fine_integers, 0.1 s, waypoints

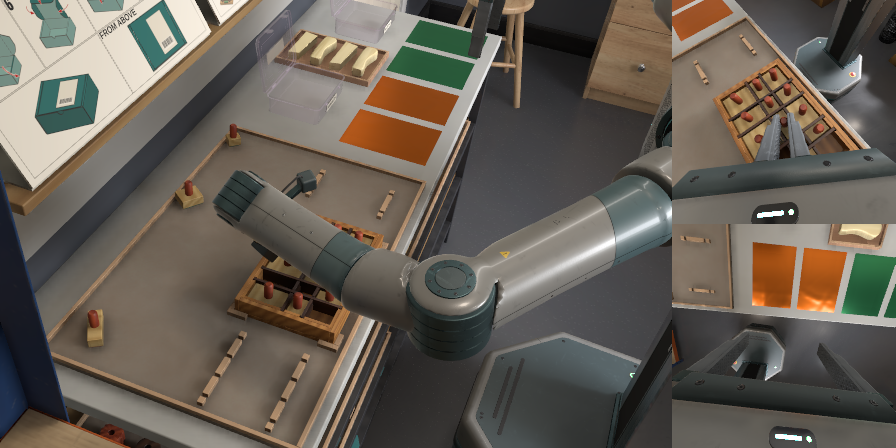R 482 -202 261, 0 0 -100, 0 -100 0, 128. L 580 364 62, -25 -52 -82, -91 42 0, 14. Base. Camera 251 1202 953, 25 -70 -66, -91 -40 8
48163,-20163,26127,31405,-10,-28,12800,58035,36358,6207,13926,-21776,4383,1365,0,0,0

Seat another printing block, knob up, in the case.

48212,-20214,26090,31412,-10,-19,12800,58031,36360,6208,13934,-21790,4395,2365,1,10,-10
